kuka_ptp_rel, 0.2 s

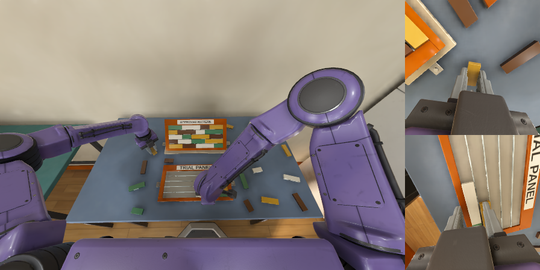R joints 123 -2 47 130 -85 -47 47, 292 -19 42, 15 0 -99, 99 0 15, 40. L joints 99 49 55 92 -63 -73 -77, 525 278 31, 0 -1 -100, -68 74 0, 22. Torso joints 819. Base. Head 0 52. Camera 126 1 669, 62 0 -79, 0 -100 0

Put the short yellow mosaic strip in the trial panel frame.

R: PTP_REL {A1 1.96, A2 4.42, A3 -0.97, A4 1.86, A5 2.39, A6 0.54, A7 1.61}
L: PTP_REL {A1 2.77, A2 -0.03, A3 -0.98, A4 3.06, A5 1.64, A6 -2.13, A7 6.58}
L: GRIP(14.0)
SET_torso({t1 -2.8})
